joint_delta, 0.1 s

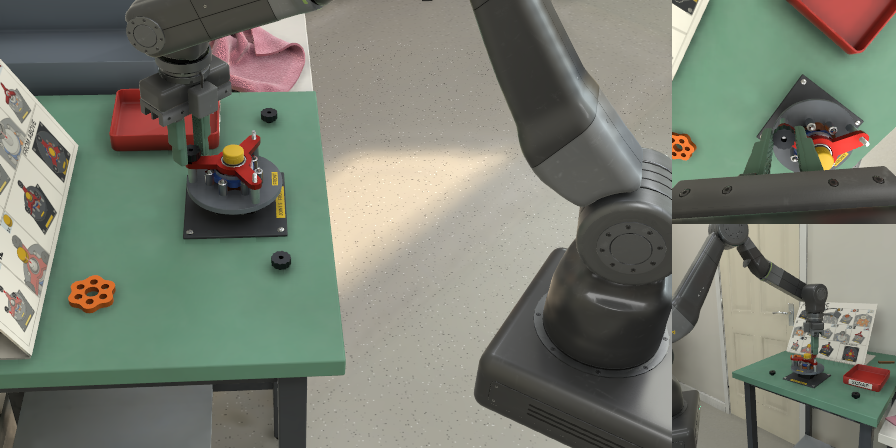R joints -16 43 72 0 64 30, 619 96 938, 0 0 -100, -23 -97 0, 25. Torso joints 432. Base. Camera -81 912 1705, 38 -66 -64, -85 -52 3

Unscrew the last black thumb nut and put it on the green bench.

R500502495499507211495 B500500500
